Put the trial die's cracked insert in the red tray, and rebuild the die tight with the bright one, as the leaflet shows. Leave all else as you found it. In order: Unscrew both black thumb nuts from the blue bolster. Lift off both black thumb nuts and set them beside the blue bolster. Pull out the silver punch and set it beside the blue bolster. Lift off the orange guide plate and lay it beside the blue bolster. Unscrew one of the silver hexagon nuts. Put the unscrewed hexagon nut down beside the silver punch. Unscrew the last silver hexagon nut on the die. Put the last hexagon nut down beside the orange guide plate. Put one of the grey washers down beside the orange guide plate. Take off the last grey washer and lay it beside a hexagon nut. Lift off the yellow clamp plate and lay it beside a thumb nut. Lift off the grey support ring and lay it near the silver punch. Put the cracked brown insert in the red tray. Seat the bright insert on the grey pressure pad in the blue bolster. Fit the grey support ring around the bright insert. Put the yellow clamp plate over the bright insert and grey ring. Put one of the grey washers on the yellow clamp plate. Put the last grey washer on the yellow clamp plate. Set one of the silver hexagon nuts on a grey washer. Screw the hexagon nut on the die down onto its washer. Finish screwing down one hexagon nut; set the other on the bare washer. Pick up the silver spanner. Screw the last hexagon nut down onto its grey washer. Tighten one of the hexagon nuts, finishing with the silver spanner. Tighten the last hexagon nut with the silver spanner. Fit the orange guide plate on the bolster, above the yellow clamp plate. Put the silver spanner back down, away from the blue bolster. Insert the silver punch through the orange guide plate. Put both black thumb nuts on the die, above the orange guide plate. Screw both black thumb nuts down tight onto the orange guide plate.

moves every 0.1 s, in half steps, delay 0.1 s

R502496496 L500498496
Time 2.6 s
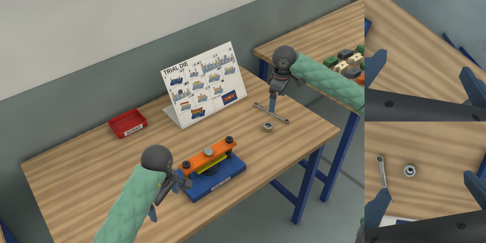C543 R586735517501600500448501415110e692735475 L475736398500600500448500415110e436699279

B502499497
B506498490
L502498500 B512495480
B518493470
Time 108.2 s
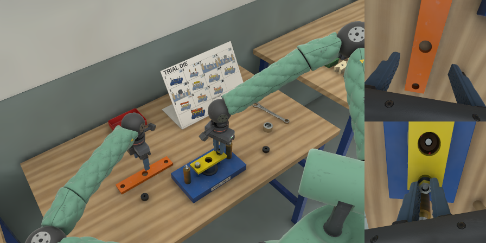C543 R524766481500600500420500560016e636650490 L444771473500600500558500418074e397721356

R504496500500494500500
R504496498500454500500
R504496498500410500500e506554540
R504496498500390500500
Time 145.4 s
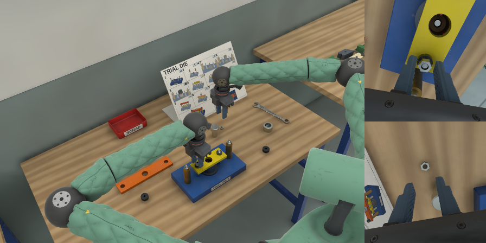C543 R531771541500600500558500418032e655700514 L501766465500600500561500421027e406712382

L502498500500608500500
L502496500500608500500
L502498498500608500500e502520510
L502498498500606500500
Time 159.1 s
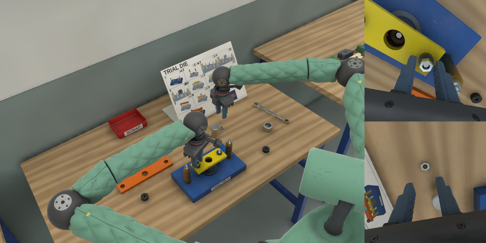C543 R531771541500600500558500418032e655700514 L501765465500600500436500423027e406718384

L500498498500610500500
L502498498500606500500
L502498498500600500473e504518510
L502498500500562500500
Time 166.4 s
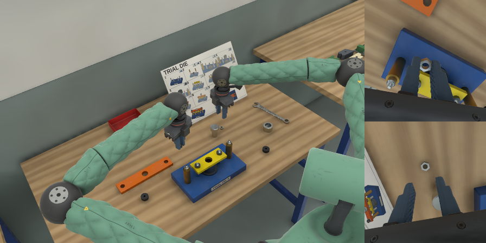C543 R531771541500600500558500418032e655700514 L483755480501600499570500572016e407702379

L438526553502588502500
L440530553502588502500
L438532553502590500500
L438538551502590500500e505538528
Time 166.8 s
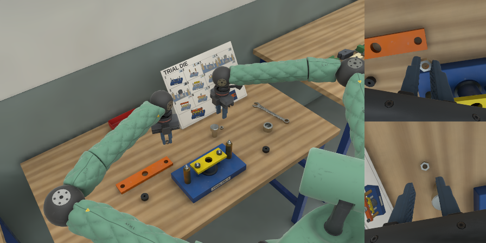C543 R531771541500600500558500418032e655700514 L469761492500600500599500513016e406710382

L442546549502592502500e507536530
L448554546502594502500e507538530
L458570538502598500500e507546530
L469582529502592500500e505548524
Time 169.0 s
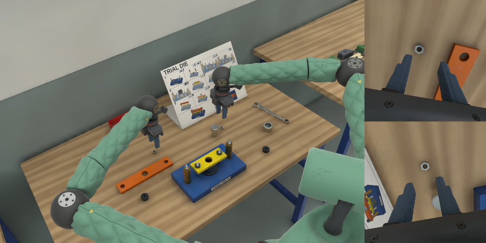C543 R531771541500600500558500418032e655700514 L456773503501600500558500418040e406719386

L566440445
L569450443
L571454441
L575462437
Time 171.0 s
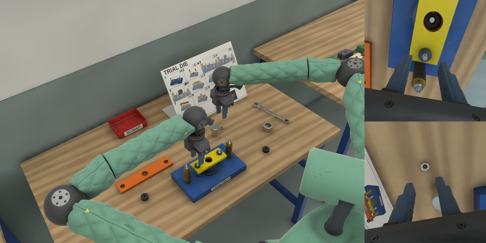C543 R532771541500600500558500418032e655700514 L501761464500600500558500418040e406710382

L502528498
L502512498
hold
hold
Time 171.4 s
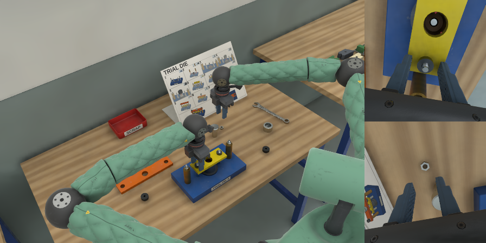C543 R531771541500600500558500418032e655700514 L501768464500600500558500418040e406714382

L502496498500500502460
hold
hold
hold
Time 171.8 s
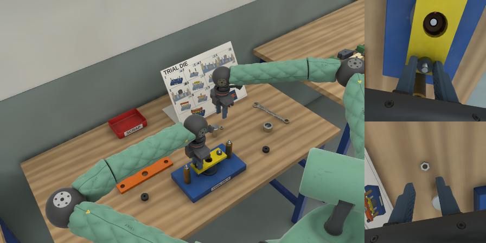C543 R532771541500600500558500418032e655700514 L501768464500600500558500418023e406713383

hold
hold
R502476498502500498508 L500480498
R502452496 L502464498e504488504
R499432482 L502452498e504480502
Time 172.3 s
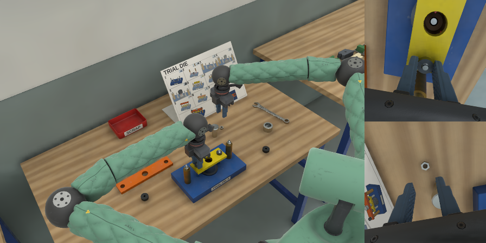C543 R532768541500600500558500418040e655699514 L501766464500600500558500418023e406713383

R498424464 L498448502e504480502
R495436438 L477444513e500488496
R492458416 L453448526e498492490
R488480403 L432466537e495502486
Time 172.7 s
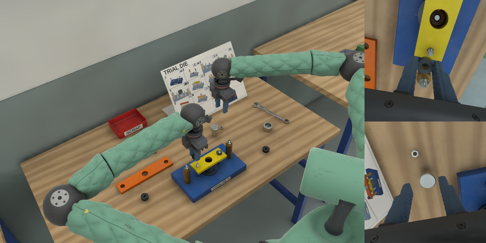C543 R530754531500600501558501418040e655692512 L498755467500600500558500418023e406708381

R488492403 L422490543e493512488
R490498401 L416508546
R490498399e480490499 L416516546
R490498399e476490499 L420522547
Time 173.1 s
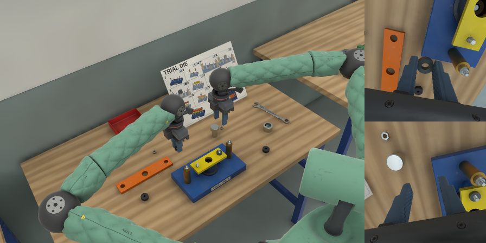C543 R528753509500600501558501418040e654688511 L480754476500600499558499418023e404709377

R492498402e472490499 L420526545
R492498406e468490499 L420530545
R494498418e470492499 L424530545
R495498434e474496501 L422534547
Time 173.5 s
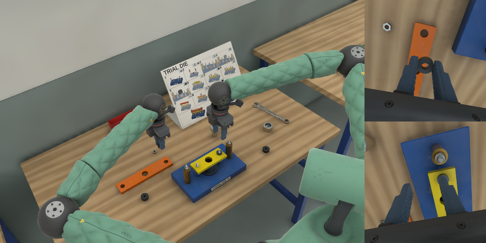C543 R525753488500600501558501418040e649683509 L461760487500600500558499418023e403713375

R498498458e480502503 L426536543
R501496478 L430548539
L438560535
R502498498 L455572528
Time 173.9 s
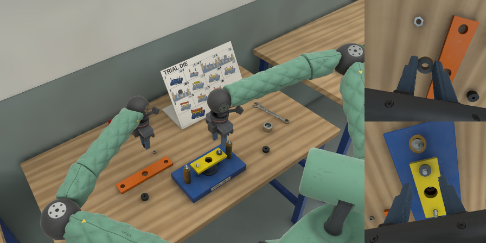C543 R524753481500600501558500418040e646681509 L445771496500600499558499418023e403718377

L469578519
L488568507
R504496498 L496554502
L502536500e503516512
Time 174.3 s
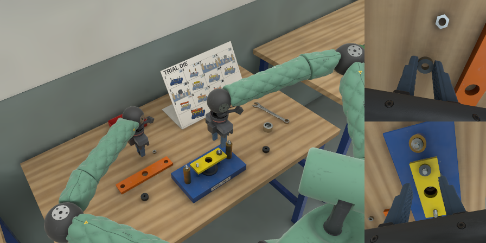C543 R524753480500600501558500418040e645681509 L438787500500600500558500418023e403726378

L504524498
hold
L502502498500500500517
hold
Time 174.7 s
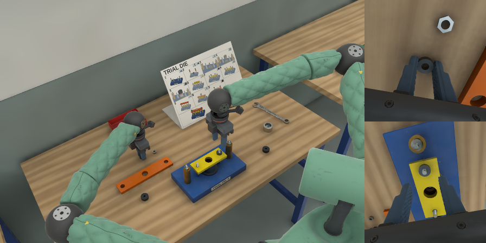C543 R524753480500600501558500418040e646681509 L439792500500600500558500418023e403727378

hold
hold
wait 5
R504498500
hold
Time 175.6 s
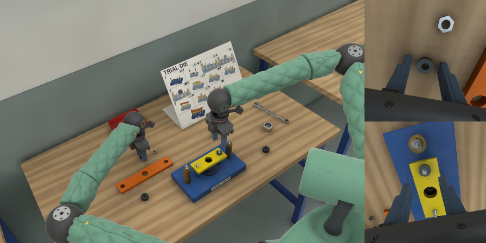C543 R524753480500600501558500418040e646681509 L438792500500600500558500418040e403727378

hold
hold
R502518500 L502482500
R504542500500502502500 L502466500
R504556500e489534514 L504448500
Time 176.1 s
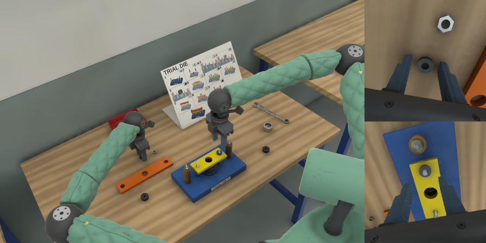C543 R524755481500600501558500418040e646682509 L438791500500600500558500418040e403727378

R504556500e485530511 L504436500
R502544498 L502432498
R502528498500500500500 L502434498
R502512498 L502450498
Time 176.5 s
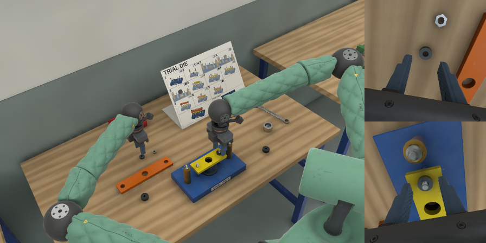C543 R524767481500600500557500418040e644688511 L439778500500600500558500418040e403722378

L504464500
L504480498
hold
hold
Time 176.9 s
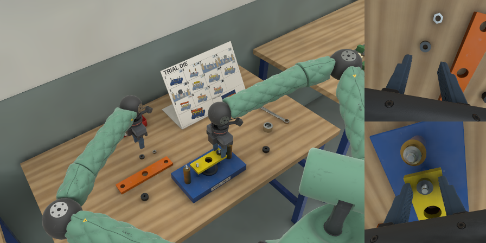C543 R524769481500600500557500418040e644689512 L439771500500600500558500418040e403720378

R502498500500500500460
hold
hold
hold
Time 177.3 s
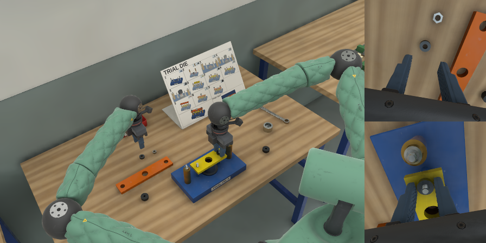C543 R524769481500600500557500418023e644689512 L439771500500600500558500418040e403720378

hold
hold
R502480498 L518490493500500500538
R502460498 L539480486
R504444498e502484494 L563468477e505486512
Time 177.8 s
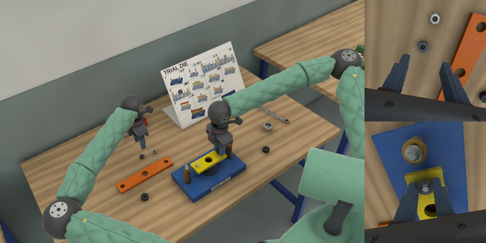C543 R524766481500600500557500418023e644688511 L441770499500600500558500418057e403720378

R506438504e506482492 L577462471e505482514
R514442537e520492495 L585460470e507484516
R525456571e536506500 L587462470e509486518
R532474593e542518504 L589462470
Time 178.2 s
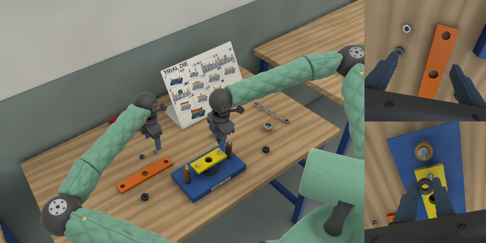C543 R526754486500600500557500418023e648683509 L457763493500600500558501418078e404715378

R536494600e538528508 L587464468
R534510600e532534509 L587466468
R534518598e528534509 L587470468
R534526598e524536509 L590476466
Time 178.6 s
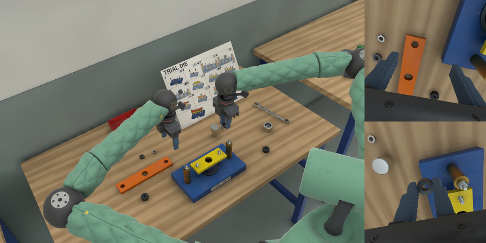C543 R533754508500600500557500418023e658688510 L477755486499600500558501418078e406710381

R534530598e520540511 L592482464
R532534593500498500500e514540511 L592488466
R532540593e510538510 L594492466
R530550587e505544512 L587496468
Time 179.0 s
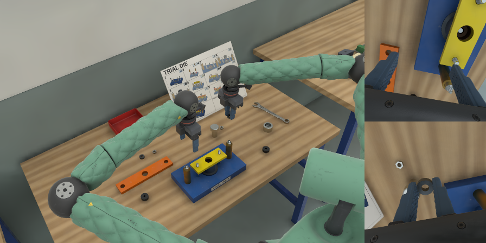C543 R540762530500600499558499418023e664694511 L496753478499600500558501418078e409706387

R527560577e497546514 L577496471
R521576563e493548514 L559496477
R514584545e489548514 L539496484
R507576524e485546513 L518498491
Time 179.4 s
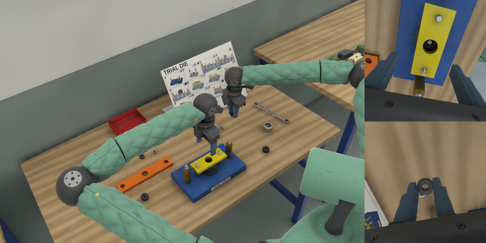C543 R546778546500600499558499418023e667703513 L511752473499600500558500418078e413703394

R502562506e485538511 L506498494
R500544500e484528509
R498528498
R500512496
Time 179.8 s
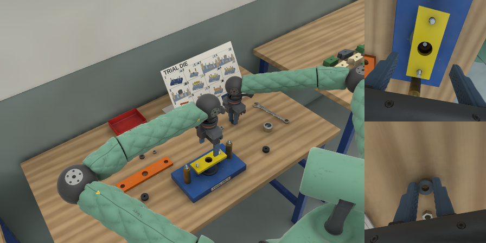C543 R547791549500600500558499418023e666710515 L513752473500600500558500418078e414703395

R500502496502500500517
hold
hold
hold
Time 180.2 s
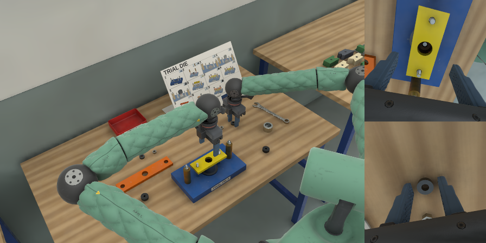C543 R547792548500600500558500418040e666710515 L513752473500600500558500418078e414703395

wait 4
R498496498 L498498496
hold
hold
hold
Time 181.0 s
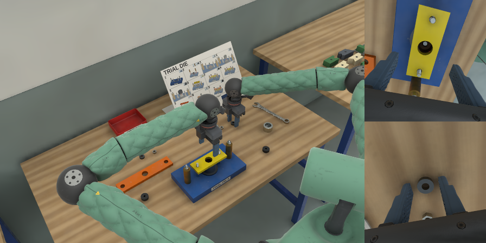C543 R546792548500600500558500418040e666710515 L513752472500600500558500418078e414703395

R500484498 L500512498
R500466498 L500532498
R500448498 L500548498
R500436498e492482498 L500558498
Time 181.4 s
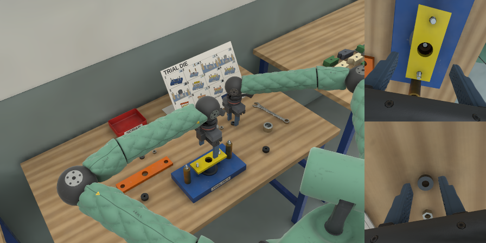C543 R546789548500600500558500418040e666709515 L513756472500600500558500418078e414705395

R500432498e492474496 L500552498
R500438496e490480498 L500542496
R500450498e488488499 L500530498
R500466498 L502520498
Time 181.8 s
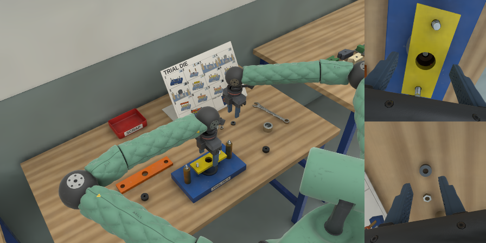C543 R546775548500600501558500418040e667703513 L513768472500600500558500418078e413711396

R500480498 L500510498
hold
hold
L502496498500500500460
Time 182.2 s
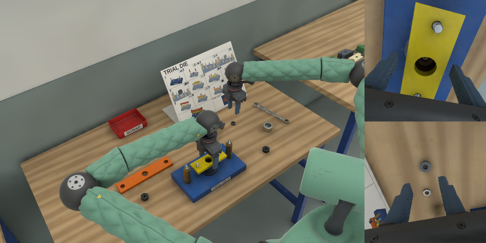C543 R546771548500600500558500418040e667701513 L513771472500600500558500418078e412713396

L502496498500500500460
L500498498500500500460
L500498498500500500460
L500498498500500500490
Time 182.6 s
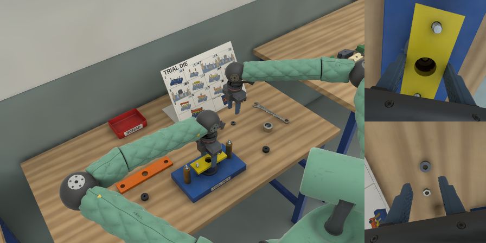C543 R546771548500600500558500418040e667701513 L513771472500600500558500418056e413713397

L500498498500500500490
L500498498500500500490
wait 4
R493486480500500500538 L500480498
R484476459 L500462498
R475464439 L500444498
R469456425e470478501 L498430494e502474494
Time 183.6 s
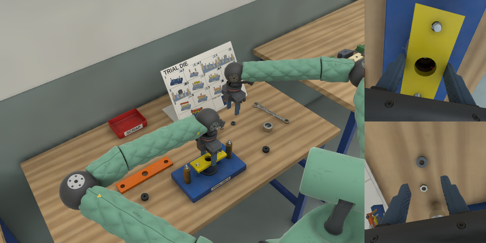C543 R544769544500600500558500418057e667700513 L513768473500600499558500418056e413711396

R466454416e466472499 L483424479e493472476
R464454414e464476498 L466428462e480478453
R462460410e460480500 L444452446e467498428
R460464408e456480500 L429478433e456516408
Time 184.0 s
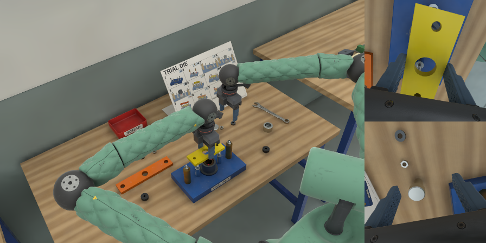C543 R537760527500600501558501418078e662693511 L509754468500600500558500418056e411705390

R460474410e454484500 L423492425e456524400
R460480408e450484500 L421494422500500500500e461526392
R462484408e448486500 L423494425e465528392
R464488408e444488500 L427494427e471526393
